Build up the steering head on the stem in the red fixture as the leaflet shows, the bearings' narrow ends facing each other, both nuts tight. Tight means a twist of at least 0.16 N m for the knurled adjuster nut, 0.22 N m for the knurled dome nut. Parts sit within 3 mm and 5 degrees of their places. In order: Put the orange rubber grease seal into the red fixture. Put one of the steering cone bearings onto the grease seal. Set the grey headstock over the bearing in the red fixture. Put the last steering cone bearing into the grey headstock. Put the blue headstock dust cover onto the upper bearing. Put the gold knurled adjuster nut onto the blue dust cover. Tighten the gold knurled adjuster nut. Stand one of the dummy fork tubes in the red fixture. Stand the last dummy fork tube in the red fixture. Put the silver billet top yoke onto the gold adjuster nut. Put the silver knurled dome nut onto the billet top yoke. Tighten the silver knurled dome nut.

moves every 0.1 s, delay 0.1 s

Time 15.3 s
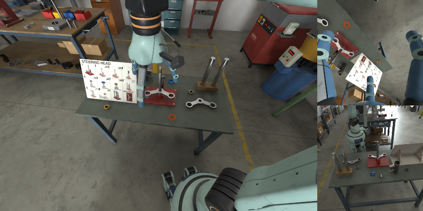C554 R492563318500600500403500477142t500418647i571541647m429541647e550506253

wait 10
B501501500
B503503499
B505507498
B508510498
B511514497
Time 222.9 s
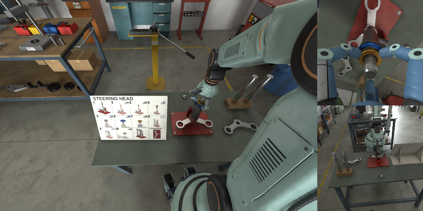C554 R556622343500600500521500598038t500473632i524513632m477514632e547510272

R500500500500548500500
R500500500500541500500
R500500500501535500500
R500500500501532499500
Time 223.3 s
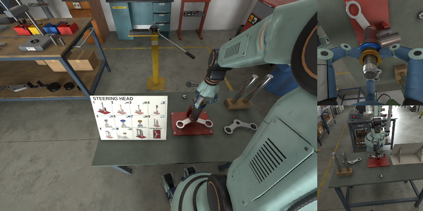C554 R556622343500600500572500570038t500473632i524513632m478514632e547510272

R500499500500531499500i487496494m509491494
R500499500500531500500
R500500500500529500500i485498494m508488494
R500499500500519500500
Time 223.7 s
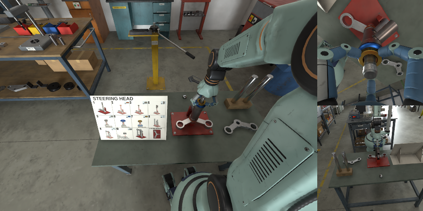C554 R555622343500600500597500524037t500473632i525510632m479516632e547510272

hold
R500500500500502500500t500509495i485500493m507487493
R500500500500500500500
hold
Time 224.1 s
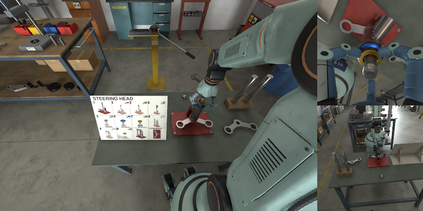C554 R555622343500600500599500514037t500473632i525510632m479516632e547510272

Ri484501494m507486493
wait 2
Rt500507496i488499495m507490495
Rt500503498i495500498m503495498
Rt500499500i501500500m500501500
Rt500497500i503501500m497502500
Rt500496500i503502500m496502500
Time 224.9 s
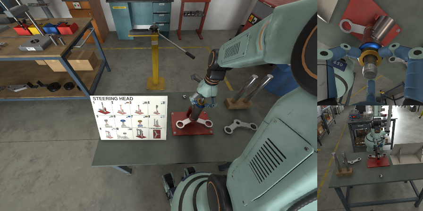C554 R555622343500600500599500515039t500473632i525511632m478516632e547510272

hold
Rt500498500
Ri500502500m498499500
Ri500502500
Ri500502500m498498500
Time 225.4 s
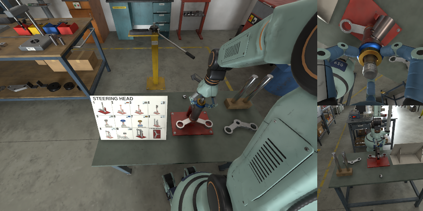C554 R555622343500600500599500514047t500468632i528514632m473517632e547510272

R500498500
R500489500i500501500
R500477500
R500467500
R500462500
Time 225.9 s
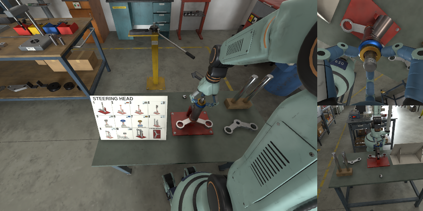C554 R555615343500600500599500514048t500468632i528515632m472516632e547509267

R500467500500500500500
R500475500
R500488500
hold
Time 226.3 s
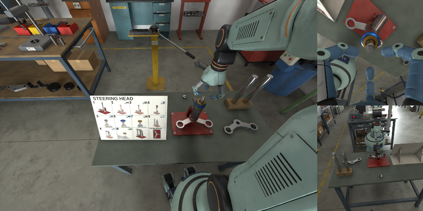C553 R555602343500600500599500514048t500468632i528515632m472516632e546507263

R500500500
hold
hold
B499498500
B499493500
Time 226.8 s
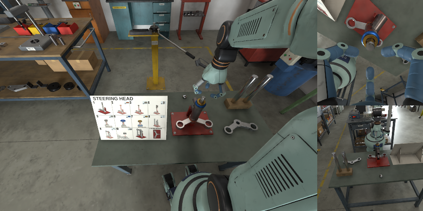C554 R555602343500600500599500514048t500468632i528515632m472516632e547507263

B498487500
B496481500
B495476500
B494472499
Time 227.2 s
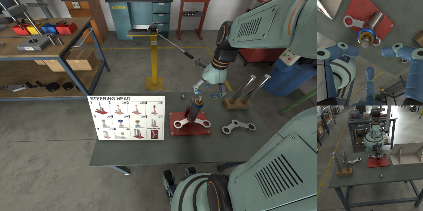C554 R555602343500600500599500514048t500468632i528515632m472516632e547507262

B494469499
B494466499
B493465500
B493464500
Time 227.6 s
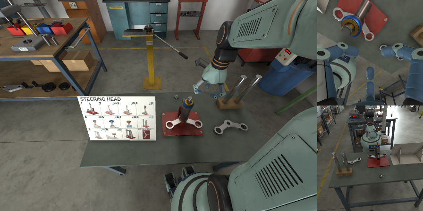C554 R555602343500600500599500514048t500468632i528515632m472516632e548507263

B493464499
B493465499
B493467500
B494470500
